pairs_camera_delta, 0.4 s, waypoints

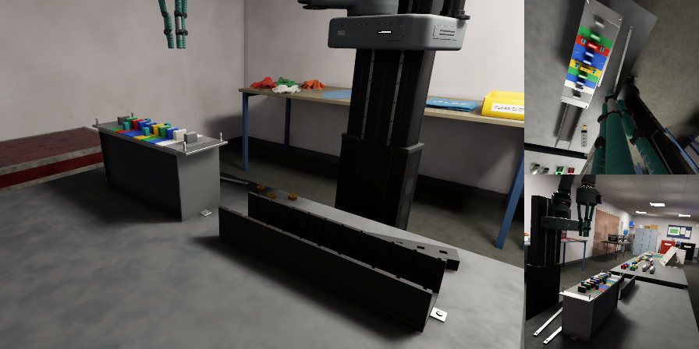R -224 -348 888, -1 93 36, -47 -32 82, 21. Base. Camera 408, 2 -93 -36

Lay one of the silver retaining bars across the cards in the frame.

position x=-1 y=+0 z=+2 rotation rx=-0.1 ry=-0.2 rz=-0.1 | base forward=-6 left=+31 turn_left=-4.2
